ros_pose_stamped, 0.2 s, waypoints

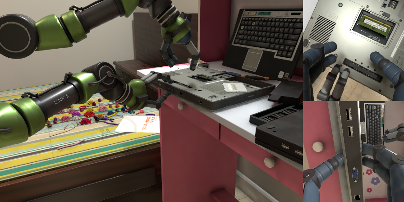R 826 162 15, 98 21 0, 0 0 100, 21, tips 0 -19 145, 12 19 146, -12 19 146. L 877 154 84, 35 32 -88, 46 -88 -14, 53, tips 0 35 145, 12 -34 147, -12 -35 147. Camera 473 -572 258, 36 87 -33, 92 -39 -5
right_pose: {position: {x: 0.8259, y: 0.1615, z: 0.0147}, orientation: {x: 0.443, y: 0.550, z: 0.550, w: 0.445}}
right_gripper: {position: 0.0211}
right_thumb: {thumb_x: 0.0000, thumb_y: -0.0191, thumb_z: 0.1447}
right_index: {index_x: 0.0115, index_y: 0.0191, index_z: 0.1460}
right_middle: {middle_x: -0.0115, middle_y: 0.0191, middle_z: 0.1460}
left_pose: {position: {x: 0.8773, y: 0.1542, z: 0.0843}, orientation: {x: -0.946, y: -0.217, z: -0.211, w: 0.121}}
left_gripper: {position: 0.0531}
left_thumb: {thumb_x: 0.0000, thumb_y: 0.0355, thumb_z: 0.1453}
left_index: {index_x: 0.0115, index_y: -0.0341, index_z: 0.1465}
left_middle: {middle_x: -0.0115, middle_y: -0.0353, middle_z: 0.1470}

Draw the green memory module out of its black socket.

right_pose: {position: {x: 0.8252, y: 0.1615, z: 0.0145}, orientation: {x: 0.444, y: 0.551, z: 0.549, w: 0.445}}
right_gripper: {position: 0.0034}
right_thumb: {thumb_x: 0.0000, thumb_y: 0.0105, thumb_z: 0.1284}
right_index: {index_x: 0.0115, index_y: -0.0047, index_z: 0.1356}
right_middle: {middle_x: -0.0115, middle_y: -0.0047, middle_z: 0.1356}
left_pose: {position: {x: 0.8775, y: 0.1547, z: 0.0844}, orientation: {x: -0.945, y: -0.217, z: -0.211, w: 0.121}}
left_gripper: {position: 0.0544}
left_thumb: {thumb_x: 0.0000, thumb_y: 0.0361, thumb_z: 0.1453}
left_index: {index_x: 0.0115, index_y: -0.0345, index_z: 0.1465}
left_middle: {middle_x: -0.0115, middle_y: -0.0349, middle_z: 0.1469}
